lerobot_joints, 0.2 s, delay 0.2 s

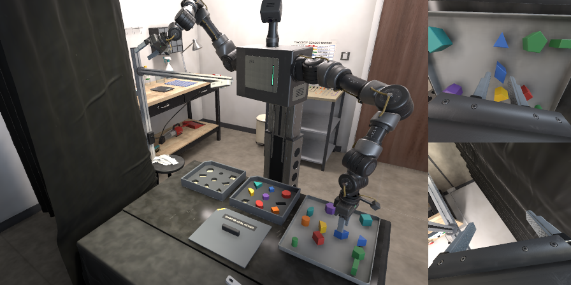R joints 161 32 -147 121 -81 -12 -130, 528 -471 657, 60 -62 -50, 80 44 41, 110. L joints 69 75 -119 89 -41 -4 16, 330 596 64, 0 0 -100, 100 5 0, 38. Torso joints 859. Base. Camera 1201 874 815, -58 -69 -43, -75 66 -4
{"right_j1.pos": 160.8, "right_j2.pos": 31.8, "right_j3.pos": -146.7, "right_j4.pos": 121.2, "right_j5.pos": -80.8, "right_j6.pos": -12.0, "right_j7.pos": -130.4, "right_grip.pos": 100, "left_j1.pos": 69.2, "left_j2.pos": 75.4, "left_j3.pos": -119.0, "left_j4.pos": 89.1, "left_j5.pos": -40.6, "left_j6.pos": -4.3, "left_j7.pos": 15.8, "left_grip.pos": 34, "t1.pos": 858.9, "forward.pos": 0.0, "left.pos": 0.0, "turn_left.pos": 0.0}

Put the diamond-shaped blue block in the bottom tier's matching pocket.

{"right_j1.pos": 160.8, "right_j2.pos": 31.8, "right_j3.pos": -146.7, "right_j4.pos": 121.4, "right_j5.pos": -80.9, "right_j6.pos": -12.0, "right_j7.pos": -130.3, "right_grip.pos": 100, "left_j1.pos": 65.1, "left_j2.pos": 72.2, "left_j3.pos": -119.2, "left_j4.pos": 85.0, "left_j5.pos": -36.5, "left_j6.pos": -3.2, "left_j7.pos": 16.4, "left_grip.pos": 34, "t1.pos": 858.9, "forward.pos": 0.0, "left.pos": 0.0, "turn_left.pos": 0.0}
